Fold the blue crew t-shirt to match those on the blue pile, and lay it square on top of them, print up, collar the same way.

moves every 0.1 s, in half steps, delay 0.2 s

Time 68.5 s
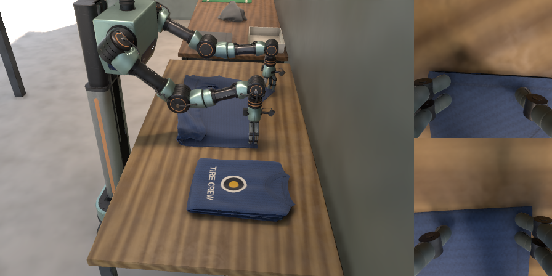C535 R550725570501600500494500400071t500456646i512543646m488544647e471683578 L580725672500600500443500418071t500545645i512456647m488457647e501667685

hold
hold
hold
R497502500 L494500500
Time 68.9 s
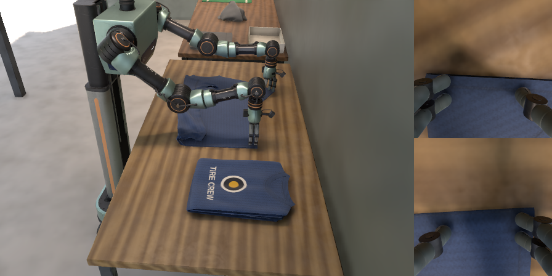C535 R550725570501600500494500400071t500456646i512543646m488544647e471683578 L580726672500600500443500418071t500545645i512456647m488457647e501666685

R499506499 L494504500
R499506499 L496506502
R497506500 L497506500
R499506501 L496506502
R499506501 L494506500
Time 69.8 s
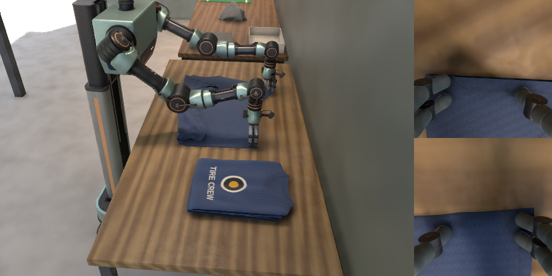C535 R550727570501600500494500400071t500455645i512543646m488544646e472683578 L580726672500600501443501418071t500545645i512456646m488457646e501666684

Ri500501501
hold
Rm500501501 L497506500
Rt500499500
Ri500501500
Lm500498500
hold
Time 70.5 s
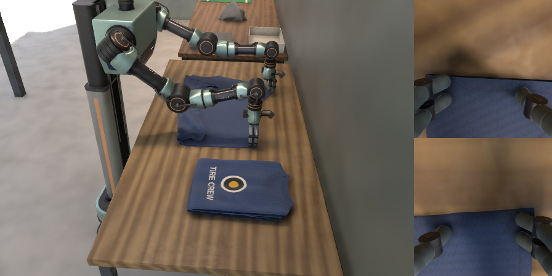C535 R550727570501600499494499400072t500455645i512544647m488544647e472683578 L580726672500600501443501418072t500545645i512456646m488456646e501665684

hold
R499506501501500501500t500503500i500498500m500498500 Lt500497500i500502500m500502500
R500506503500500500500t500509500i500494500m500493500 L497506500500500500500t500492500i500506500m500507500
R499506504500500500500t500518498i500487499m500487499 Lt500483498i500513499m500513499
R499506507t500526495i500479497m500479497 L494508500t500474495i500520498m500520498
Rt500524494i500480497m500479497 Lt500474494i500521497m500520497
R499506507t500514497i500486498 L496506502t500484497m500515498
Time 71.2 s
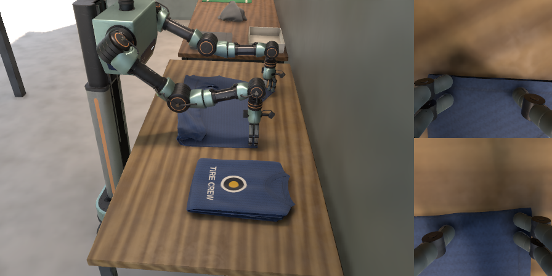C535 R550727570501600498494498400053t500466645i512536646m488537646e472683579 L580727672501600501443501418054t500535645i512463646m488464646e501666684

R496504507t500504500i500494500m500494500 Lt500495499i500507499m500507499
R497502509t500492503i500504502m500504502 Lt500508503i500496502m500496502
R497502509t500484504i500511503m500511503 Lt500516504i500488503m500488503
Rt500483504i500513503m500513503 Lt500517504i500486503m500486503
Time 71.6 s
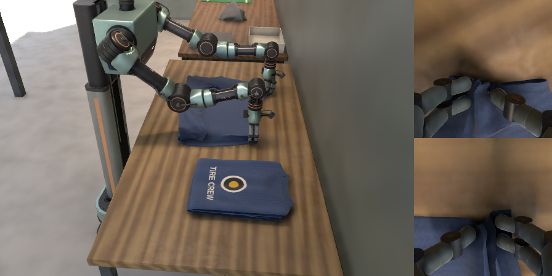C535 R550727571501600499494499400020t500484641i512520644m488521643e472683579 L580727672501600501443501418019t500516641i512480643m488480644e501666684

R497504506i500510502m500510502 Lt500512503i500489503m500489502
R497506506t500491502i500507501m500507502 Lt500509502i500492502m500493501
R497508506t500496501i500503500m500502501 Lt500503501i500498501m500498501
R499508504t500502500i500498500m500499500 Lt500495500i500503500m500504500
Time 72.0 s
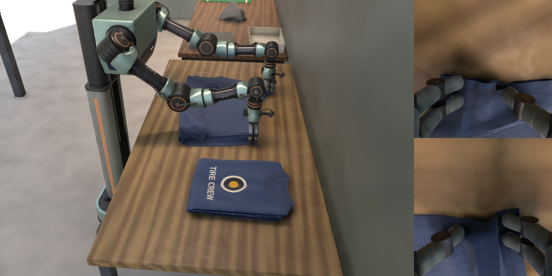C535 R550727572501600499494499400044t500469645i512530647m488530646e472683580 L580727672501600501443501418044t500531645i512470646m488470646e501666684

R497508506t500511498i500491499m500492499 Lt500486497i500510498m500512498
R499508507t500521494i500483496m500484496 Lt500476493i500518496m500519496
R499508507t500530489i500476493m500476494 L496506502t500470488i500524493m500524493
R497504506t500524490i500479493m500479494 Lt500480492i500517495m500517495
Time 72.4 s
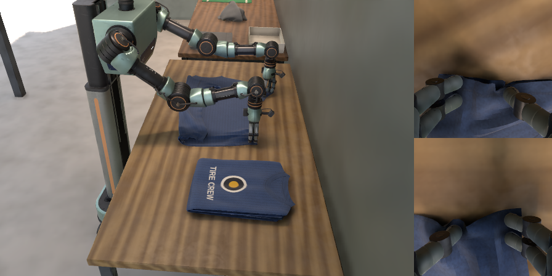C535 R550727573501600499494499400044t500470645i512530646m488531646e472683580 L580726672501600500443501418040t500529645i512471646m488471646e501666684

R496502507t500513496i500487497m500487497 L496502502t500493499i500508499m500509499
R496500507t500501503i500496501m500496501 L496500502t500502504i500501502m500501502
R497502506t500499503i500498501m500497501 L496502502t500503504i500500502m500500502
R499504507t500493504i500503502m500502502 L497506500t500508504i500496502m500495502
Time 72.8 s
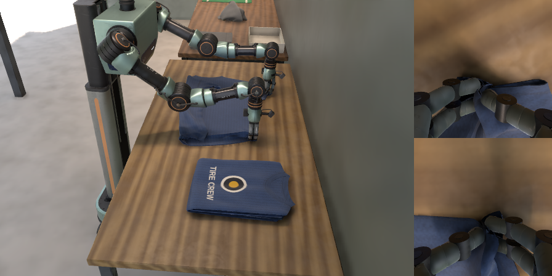C535 R550728574500600499494499400000t500494637i512510641m488512642e471683581 L580728672500600501443501418000t500506638i512489642m488490642e501667685

R499506507t500488505i500508503m500507503 Lt500512505i500492503m500492503
R499508507t500487505i500509504m500508504 Lt500513505i500491503m500491503
Rt500488504i500509503m500509503 Lt500512504i500491503m500491503
R499510501t500489503i500509502m500508503 L494510500t500511504i500492503m500492503
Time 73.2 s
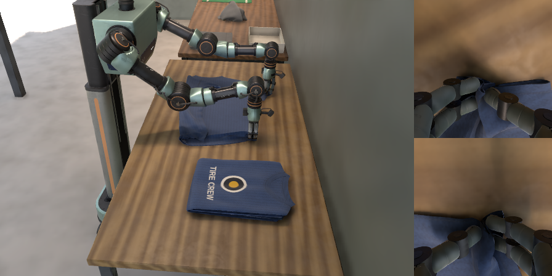C535 R550727575501600499494499400007t500488642i512512644m488513644e472683582 L580727672501600501443501418006t500511642i512488644m488488644e501666684

Rt500490503i500508502m500508503 Lt500511504i500493503m500493503
Rt500491503i500507502m500508503 Li500494502m500493502
Rt500492503i500506502 Lt500509503i500495502
Rm500507502
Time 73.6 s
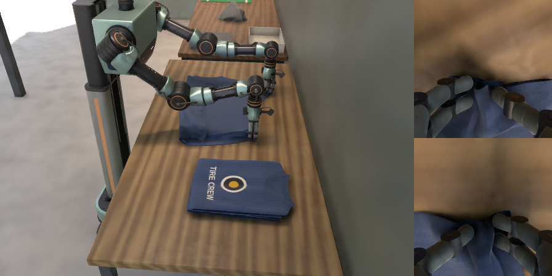C535 R550727576501600499494499400021t500481644i512519646m488518646e472682582 L580726672501600500443501418021t500519645i512481646m488481647e501666684

Rm500507502
Ri500502501
Lm500499500
Rm500505502 Li500498500
Ri500501501 Li500499500m500501500
R497514500t500498501i500499500m500502501 Lt500502501i500501500
R497512503t500508498i500493498m500494499 L494512500t500493498i500506498m500506498
R499510504t500516494i500487495m500488496 L494510500t500485494i500512496m500511496
R497508506t500525488i500480492m500480492 Lt500477489i500519493m500518493
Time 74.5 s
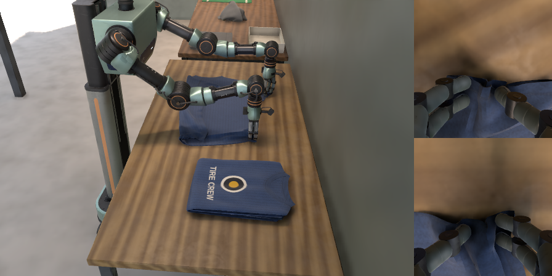C535 R550726576501600499494499400026t500478646i512522647m488521647e472682582 L580726672501600500443501418026t500521646i512479647m488478647e501665685

R497504506t500525487i500479492m500479492 L497504500t500475487i500520492m500520492
R497502506m500484494 L496500502t500481490i500516493m500517493
R497502506t500517491 L494500500m500514495
R497502506t500519490i500485493m500483493 L496502502t500484491i500514494
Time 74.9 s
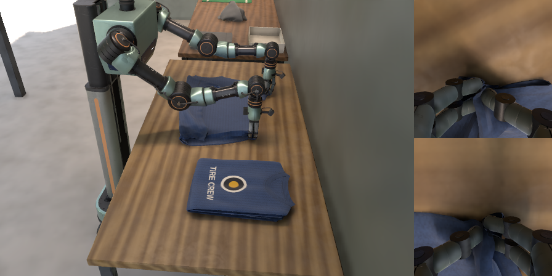C535 R551727577500600499494499400000t500493640i512509643m488510643e472683582 L580727672500600501443501418000t500505639i512492642m488491642e501666684

R497504506i500484493 L497504500t500483491i500515494m500515494
hold
R497506503t500520489m500482492 Lt500482490
Ri500483492 L497506500i500516493m500516493
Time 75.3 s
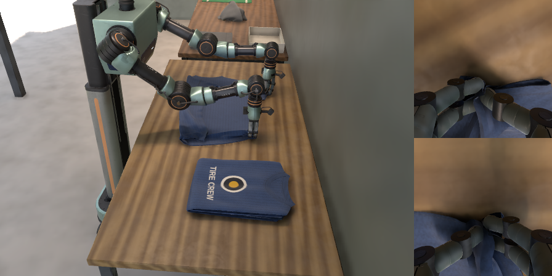C535 R550727577501600499494499400000t500493641i512509644m488510644e472682583 L580727672501600501443501418000t500505640i512493643m488492643e501666684

Rm500481492
Rt500520488 Lt500481489
hold
Li500516492m500517492
Li500517492
L496506502
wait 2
